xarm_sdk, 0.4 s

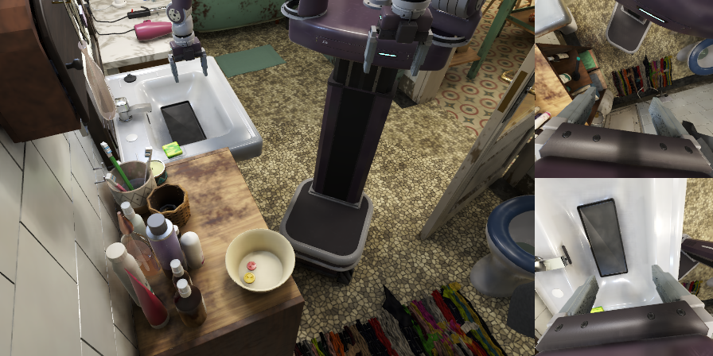R 125 -569 950, 0 0 -100, -72 69 0, 94. L 279 88 1216, 0 0 -100, -28 96 0, 94. Camera 1038 99 1632, -62 -25 -75, -38 92 1
right.set_servo_cartesian([124.7, -568.9, 949.7, 179.9, 0.2, -134.0])
right.set_gripper_position(849)
left.set_servo_cartesian([279.0, 87.6, 1216.0, 180.0, 0.1, -163.8])
left.set_gripper_position(850)

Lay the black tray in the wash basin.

finish()
